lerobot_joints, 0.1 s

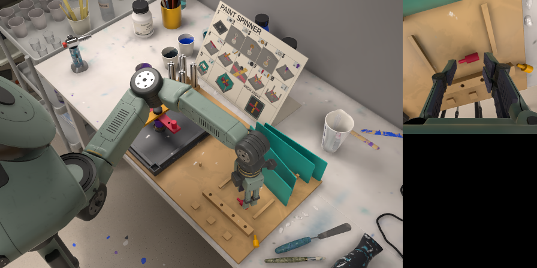R joints -27 105 84 109 74 90 -67, 631 -230 76, 0 -1 -100, -27 -96 0, 46. Torso joints 590. Camera 146 -634 1195, 37 48 -80, 78 -62 -1
{"j1.pos": -26.8, "j2.pos": 105.2, "j3.pos": 83.9, "j4.pos": 108.7, "j5.pos": 73.9, "j6.pos": 90.4, "j7.pos": -67.2, "grip.pos": 39, "t1.pos": 590.3}

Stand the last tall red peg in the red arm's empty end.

{"j1.pos": -26.1, "j2.pos": 104.1, "j3.pos": 82.4, "j4.pos": 108.2, "j5.pos": 74.3, "j6.pos": 92.2, "j7.pos": -51.2, "grip.pos": 23, "t1.pos": 590.3}
